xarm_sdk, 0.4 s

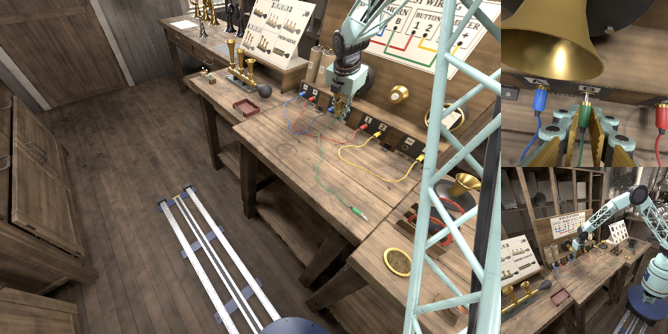R 942 158 71, 30 -18 -94, -50 -87 0, 15. Camera 52 239 603, 61 25 -75, 37 -93 0
arm.set_servo_cartesian([941.7, 158.1, 71.2, 179.8, -20.3, -30.0])
arm.set_gripper_position(73)

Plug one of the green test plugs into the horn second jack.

arm.set_servo_cartesian([958.6, 148.4, 71.1, 180.0, -20.9, -30.1])
arm.set_gripper_position(0)
